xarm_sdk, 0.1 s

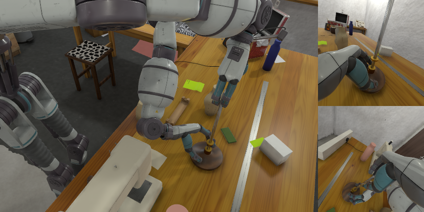R 751 -1 1110, 0 0 -100, -34 -94 0, 31, tips 21 32 153, 30 84 154, 6 84 154. L 733 -7 818, 68 -25 -69, -48 -86 -16, 63, tips 21 -16 153, 30 -100 155, 6 -100 154. Base. Camera 657 -584 1602, -14 70 -70, 97 23 3
right.set_servo_cartesian([751.0, -1.5, 1109.7, 180.0, 0.2, -19.7])
right.set_gripper_position(220)
right.move_thumb(21.4, 32.3, 153.3)
right.move_index(29.6, 83.5, 154.4)
right.move_middle(5.9, 83.6, 154.3)
left.set_servo_cartesian([732.8, -7.2, 818.1, -166.6, -45.2, -38.9])
left.set_gripper_position(453)
left.move_thumb(21.4, -15.9, 153.2)
left.move_index(30.1, -99.8, 155.0)
left.move_middle(5.9, -99.8, 154.4)
base.move(0.0, 0.0, 0.0)

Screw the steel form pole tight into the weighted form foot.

right.set_servo_cartesian([752.8, -1.3, 1107.6, 180.0, 0.3, -19.7])
right.set_gripper_position(221)
right.move_thumb(21.7, 32.2, 153.0)
right.move_index(29.5, 83.4, 154.4)
right.move_middle(5.9, 83.5, 154.3)
left.set_servo_cartesian([733.4, -6.2, 809.8, -167.6, -45.1, -38.0])
left.set_gripper_position(444)
left.move_thumb(18.8, -17.1, 153.1)
left.move_index(30.0, -100.0, 155.0)
left.move_middle(4.2, -99.2, 155.2)
base.move(0.0, -0.1, 0.0)
